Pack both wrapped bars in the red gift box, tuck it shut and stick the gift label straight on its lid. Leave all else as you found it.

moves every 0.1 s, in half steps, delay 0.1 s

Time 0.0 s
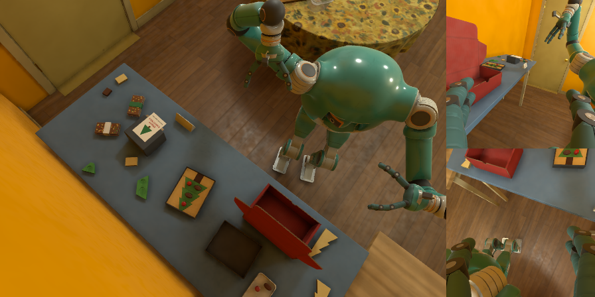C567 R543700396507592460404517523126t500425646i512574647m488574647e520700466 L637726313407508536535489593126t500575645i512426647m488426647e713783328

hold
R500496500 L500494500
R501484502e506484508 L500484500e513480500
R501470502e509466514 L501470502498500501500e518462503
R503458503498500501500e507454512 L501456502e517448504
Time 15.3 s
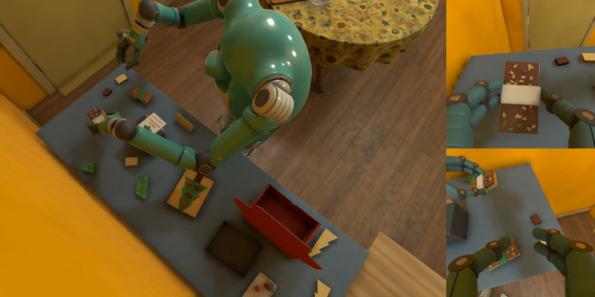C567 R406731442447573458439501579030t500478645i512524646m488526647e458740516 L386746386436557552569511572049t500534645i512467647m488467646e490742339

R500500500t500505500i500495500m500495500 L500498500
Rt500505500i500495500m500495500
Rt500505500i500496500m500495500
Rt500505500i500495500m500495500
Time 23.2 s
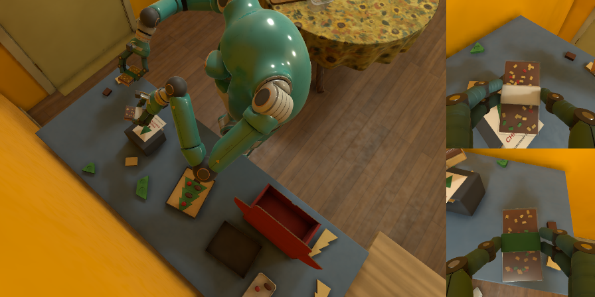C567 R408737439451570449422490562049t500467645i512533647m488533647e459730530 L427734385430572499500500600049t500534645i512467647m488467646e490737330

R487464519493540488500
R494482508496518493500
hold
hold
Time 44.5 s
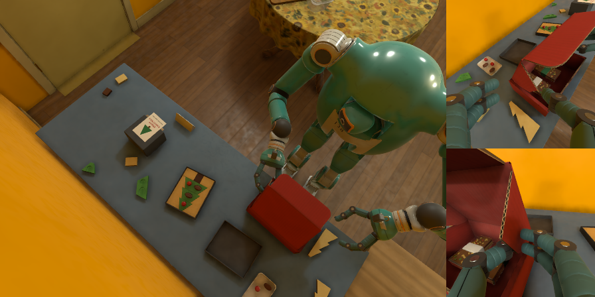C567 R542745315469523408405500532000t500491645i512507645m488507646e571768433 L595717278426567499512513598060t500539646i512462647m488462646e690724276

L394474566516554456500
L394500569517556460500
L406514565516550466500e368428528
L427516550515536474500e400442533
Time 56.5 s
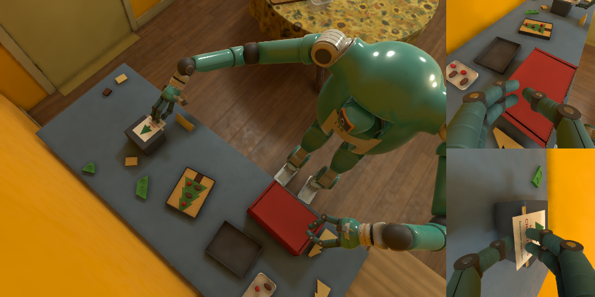C567 R441752390450556434462417459012t500484645i512514647m488512647e537734459 L577730278427567515521500598004t500511645i512490647m488490647e684727278

Rt500504500i500495500m500494500
Rt500504500i500495500m500494499
Rt500504500i500495500m500499499
R500502500t500505500i500495500
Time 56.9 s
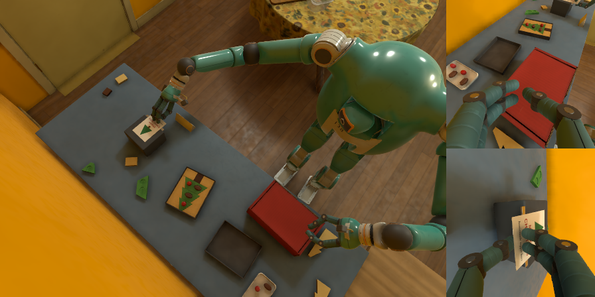C567 R441752390450556434462417459004t500487646i512508647m488509648e537734459 L577730278427567515521500598004t500511645i512490647m488490647e685727278

Rt500505500i500496500
Rt500501499i500498499m500497499
R499500498t500504497i500495497m500494498
R500496500t500507496i500493496m500492497
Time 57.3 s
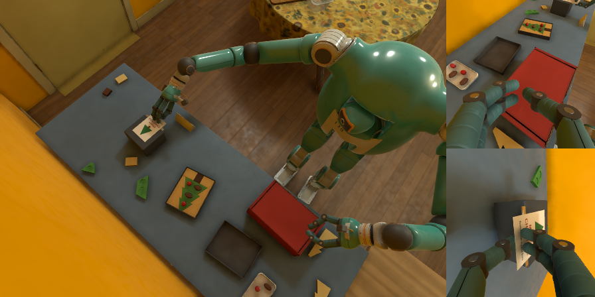C567 R441752390450556434462417459002t500489645i512507647m488509647e537734459 L577730278427567515521500598004t500511645i512490647m488490647e685727278

R504488502500500500500t500508496i500493496
R509472508497500503500i500493497
R516454516492500506500m500494498
R525438521486500514500t500505498
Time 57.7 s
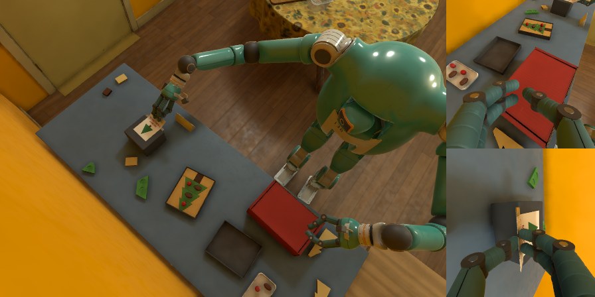C567 R442746392449553433464415461000t500492644i512505645m488506646e538734462 L577730278427567515521500598004t500511645i512490647m488490647e684727278

R534430516481498515500
R547432495485494507500
R562434472490490498500
R576442451497488487500
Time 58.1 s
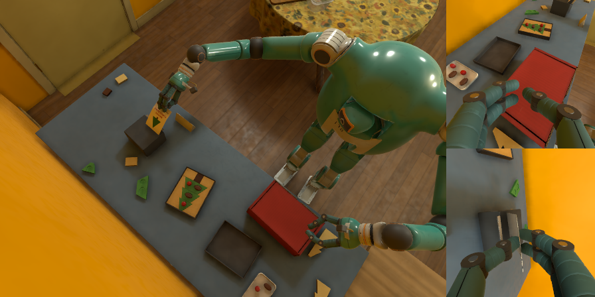C567 R453731391449543426470410469000t500492644i512505645m488506646e543735469 L577730278427567515521500598004t500511645i512490647m488490647e685727278

R586450437502488480500
R592458432508490481500
R595468430509492482500e480478491
R597476428510496484500e478482482
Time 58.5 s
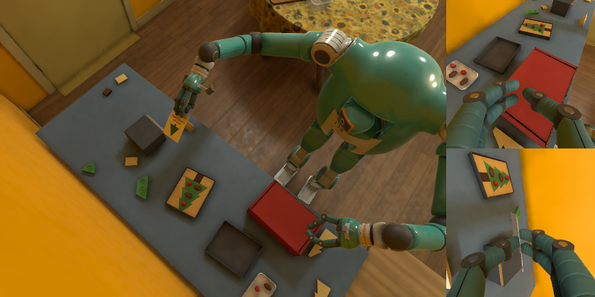C567 R472722377460552424460416464000t500492644i512505645m488506646e539729469 L577730278427567515521500598004t500511645i512490647m488490647e684727278

R598482427510498487500
R600488426511498488500
R600492426512500490500
R600494426512502493500
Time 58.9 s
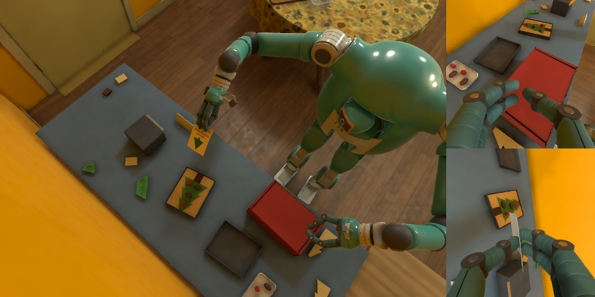C567 R494719361465561429453423457000t500492644i512505645m488506646e533724463 L577730278427567515521500598004t500511645i512490647m488490647e685727278

R597496426512502495500
R596496421510502497500e459482409
R595494420509502498500e464490390
R595494417506502501500e472496378
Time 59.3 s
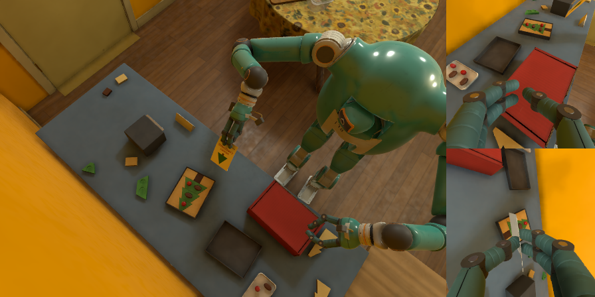C567 R515719344465567435451427452000t500492644i512505645m488506646e524720444 L577730278427567515520500598004t500511645i512490647m488490647e684727278

R595494417501502504500
R593498418498500507500
R592502417493500511500 L500500500
R593510418489502515500
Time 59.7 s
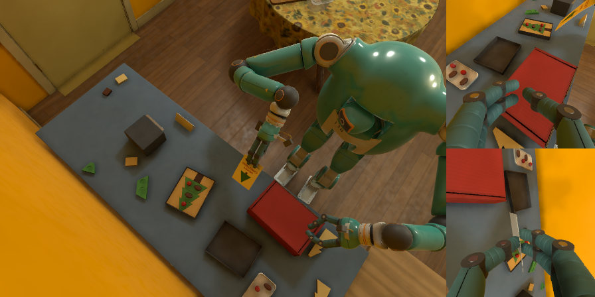C567 R533718328461565435453425453000t500492644i512505645m488506646e522720424 L577730278427567515521500598004t500511645i512490647m488490647e684727278

R595520420486502517500
R594530423484502521500
R591538428482504522500
R588542433482506522500
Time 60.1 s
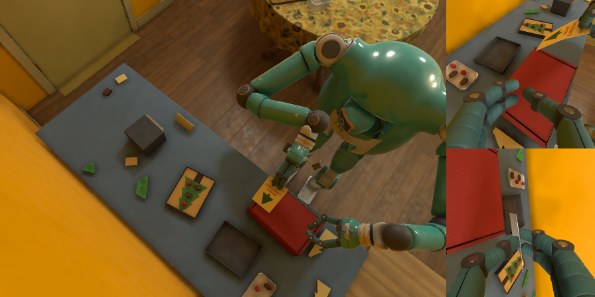C567 R555724309450549429465413464000t500492644i512505645m488506646e533727394 L577730278427567515521500598004t500511645i512490647m488490647e684727278

R583542440484506521500e558524429
R563532456486502517500e545514450
R537518472490500510500
R514512489497500505500
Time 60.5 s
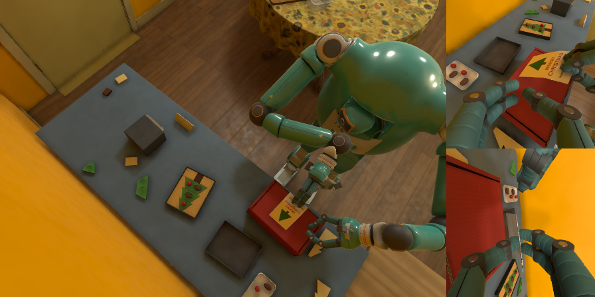C567 R569730299443535426476406474000t500492644i512505645m488506646e543731383 L577730278427567515521500598004t500511645i512490647m488490647e684727278

R503502497
hold
hold
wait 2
R499508498 L496502501508492494500
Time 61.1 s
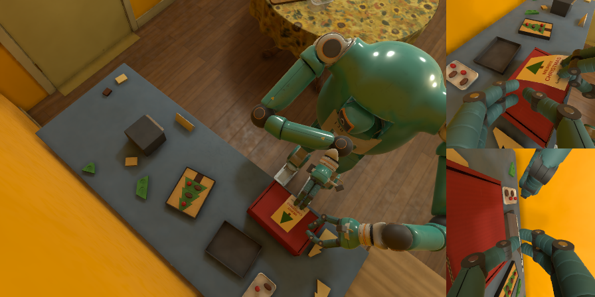C567 R569730299442534426477406475000t500492644i512505645m488506646e544731382 L577730278427567515521500598004t500511645i512490647m488490647e684727278

R497516497 L488506502519482485500
R495524497 L478512502532470473500
R495530497 L470516501545458463500
R499532498 L466516502554452458500
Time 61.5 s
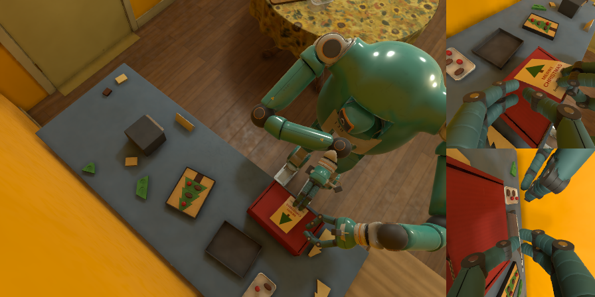C567 R569734298442534426477406475000t500492644i512505645m488506646e544733384 L574732278435574516502480598004t500511645i512490647m488490647e675723277

R504532505 L465518505555450457500
R508530509e502512509 L467520504553452457500
R510528510e504510507 L467520504551454458500
R510526510e505510506 L466522509540462467500
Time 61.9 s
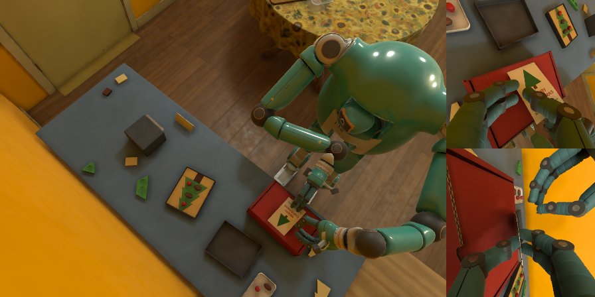C567 R569740299442534426477406475000t500492644i512505645m488506646e545736386 L568735279451583527463452580004t500511645i512490647m488490647e663719279

R509520508 L466526518528474477500
R505514506 L471528521513486487500
L477522522
R500502500 L484514516
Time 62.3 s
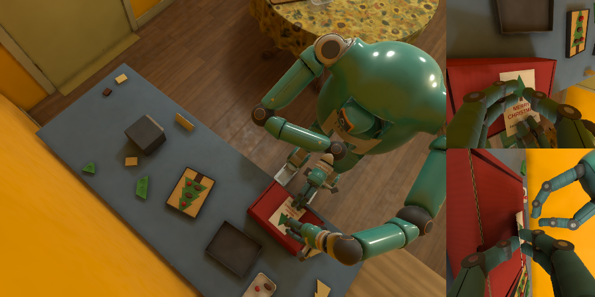C567 R571745301442534426477406475000t500492644i512505645m488506646e545738387 L561741283460584536439446558004t500511645i512490647m488490647e651717284

L492508506
hold
L500500500
hold
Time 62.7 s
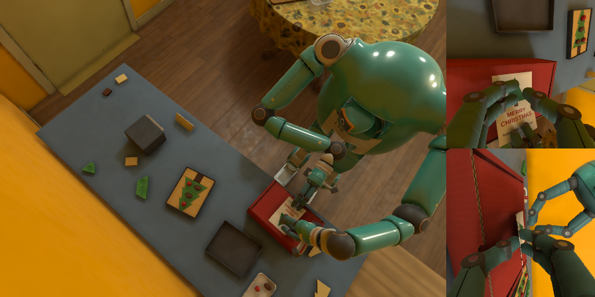C567 R571745301442534426477406475000t500492644i512505645m488506646e545738387 L559743284460584536439446558004t500511645i512490647m488490647e650717284

hold
L495504504
L492508509
L489516512
L489520512
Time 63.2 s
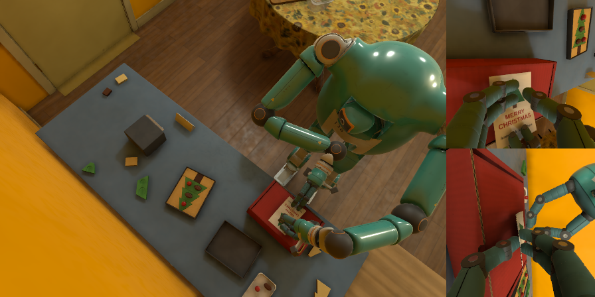C567 R571745301442534426477406475000t500492644i512505645m488506646e545738387 L558744285460584536439446558004t500511645i512490647m488490647e650718285

L491524508
L495524504
L498520501
L500514500
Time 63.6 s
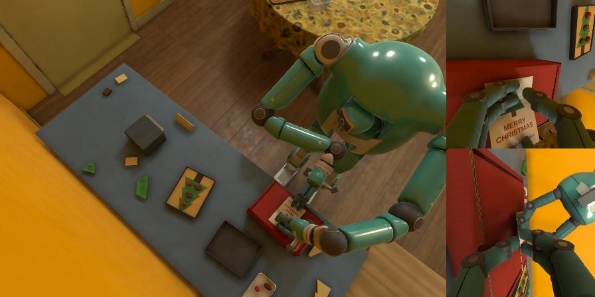C567 R571745301442534426477406475000t500492644i512505646m488505646e545738387 L556748287460584536439446558002t500511645i512492646m488492646e649720286

hold
Lm500497501
Li500495502m500496502
Lm500495502
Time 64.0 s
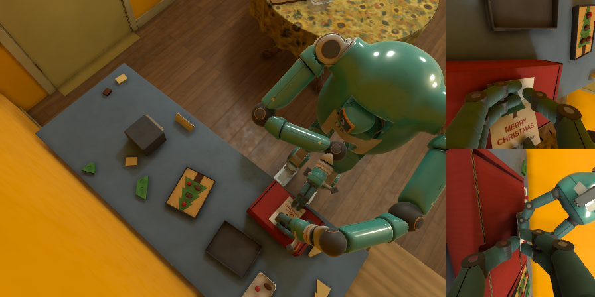C567 R571745301442534426477406475000t500492644i512505646m488505646e545738388 L556749286460584536439446558001t500511645i512494645m488493645e649720286

Li500494502m500494502
L498510501i500493503m500493503
L500512500i500492503
R500498500503500497500 L500514500m500492503
R499498498506500492500t500504499i500496499 L500518500i500491503
R496496495514500486500t500501500i500499500m500499500 Li500490504m500491504
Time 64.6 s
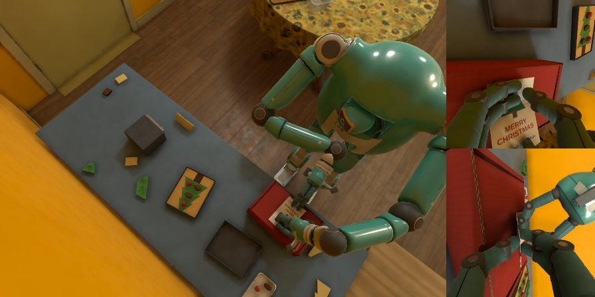C567 R571745301443536426475407473000t500491644i512505646m488505646e545738387 L556749287459584536439446558001t500511645i512493645m488493645e649720286

R495496494523500478500t500499500i500501500m500501500 L498518501m500490504
R491496492528500474500t500498500i500502500m500502500 L498518501502500499500i500488504
R491496492531500472500t500496500i500503500m500504500 Li500488505m500489505
R494496492530500473500t500495500i500505500m500505500e502482477 Li500487505m500488505
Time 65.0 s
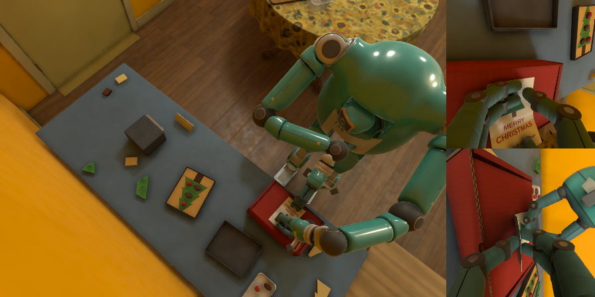C567 R570745300450557435461418458000t500490644i512507646m488506646e546736384 L557749286459584536439446558001t500511645i512494645m488493645e649720286

R497496497522500477500t500491500i500509500m500509500 Li500486505m500487505
R503496503514500486500t500490500i500508500 Li500486505m500487505
R506498508508500494500t500491501m500506501 Li500485505m500486505
R509498508t500495501
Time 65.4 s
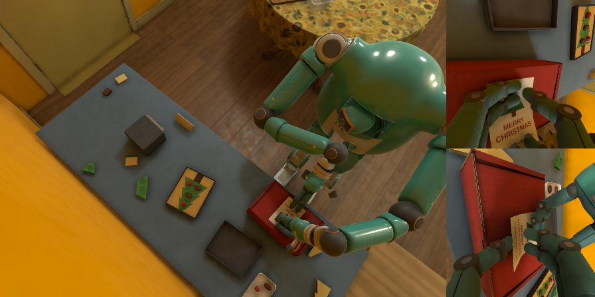C567 R570745300460573445450432447017t500481645i512514646m488514646e547734381 L556749287459584536439446558001t500511645i512493645m488493645e649720286

R505498506t500502501 Li500484505m500485505
Ri500501500m500501500
Rt500504500 Li500483505m500484505
Li500483505
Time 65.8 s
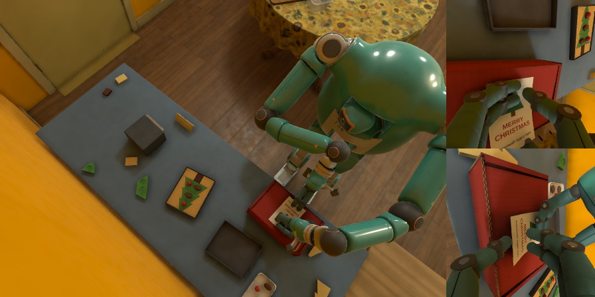C567 R572745302460573445450432446019t500480646i512516646m488516647e547734381 L556749287459584536440446558002t500511645i512492646m488492646e649720286

R499500498 Li500483506m500484506
Li500483506
Lm500484505
Li500483505m500484505
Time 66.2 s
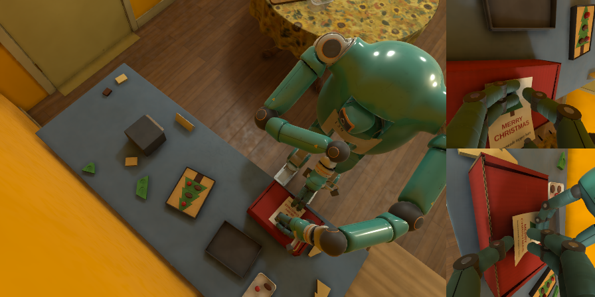C567 R572745302460573445450432446018t500482646i512517646m488517647e547734381 L556748287459584536440445558003t500511645i512491646m488491647e649720286

hold
R497502497
R496502495 Li500483505
hold
hold
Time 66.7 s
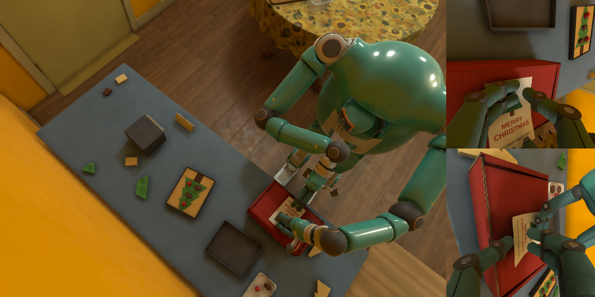C567 R572745301460573445450432446018t500482646i512517646m488517647e547734381 L556748287459584536440445558003t500511645i512491647m488491647e649720286

Li500482505
Lm500484504
R500500503t500502500i500499500m500499500
R508500509498496501500t500505498i500497499m500496499 L502522499
R515502521494492502500t500502500i500499500m500499500 L502520499m500484504
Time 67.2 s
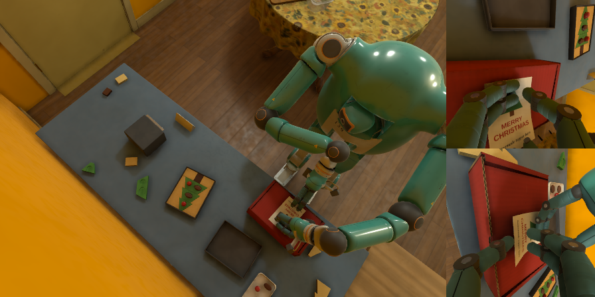C567 R572745302460573444451432446015t500483645i512516646m488516646e547735382 L556748287459584536440445558004t500511645i512490647m488490647e649720286

R524508535488490502500t500504498i500497499m500497499 L503516497
R528518547484490503500t500500501i500501500m500500501 L503512497
R530528556481490502500t500499501i500500501e485534561 L502510496
R522536552480492501500e485532570
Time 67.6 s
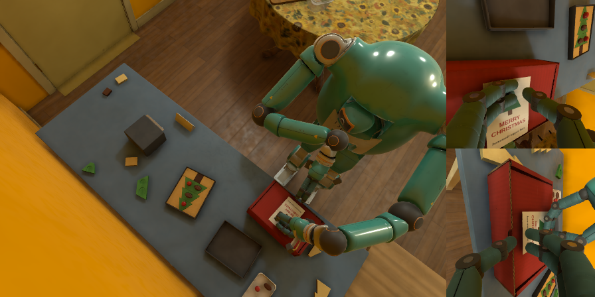C567 R577747310463566435456426450012t500486645i512515646m488514646e546739388 L556748287459584536440445558006t500511645i512488648m488487647e649720286

R507546541484494500500e487528573 L503512495i500486503m500488503
R493548524492496499500e488520564 L507512496i500487503m500490503
R482546507e490510547 L513514503i500488502
R479536497e491504530 L520516512i500490502m500493502
